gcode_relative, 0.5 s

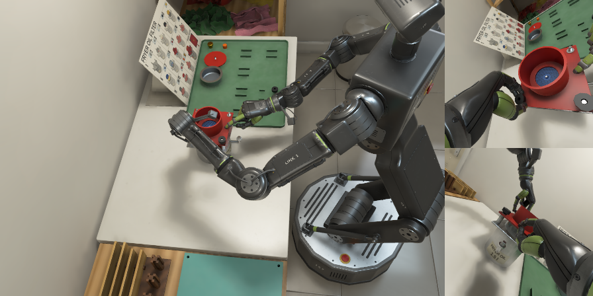R 443 210 875, 39 43 -82, 56 60 58, 0, tips 33 78 94, 29 110 121, 6 40 64, -10 38 58, -22 38 55. L 555 368 925, -1 0 -100, -82 58 1, 19, tips 17 -30 123, 23 -63 125, 6 -65 124, -9 -40 61, -21 -39 55. Base. Camera -161 921 2087, 41 -40 -82, -79 -61 -9

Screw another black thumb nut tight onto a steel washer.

T1 G91 G1 X-0.4 Y0.2 Z0.1
T1 M100 (index) 0.6 -1.0 0.5
T2 G91 G1 X0.0 Y-0.3 Z-0.4 A0.3 B0.3 C17.1 S21.8
T2 M100 (thumb) 0.0 12.7 3.3
T2 M100 (index) 1.0 -7.7 2.2
T2 M100 (middle) 0.2 -7.7 2.3
T2 M100 (ring) 0.1 0.1 2.4
T2 M100 (little) -0.4 0.0 2.5
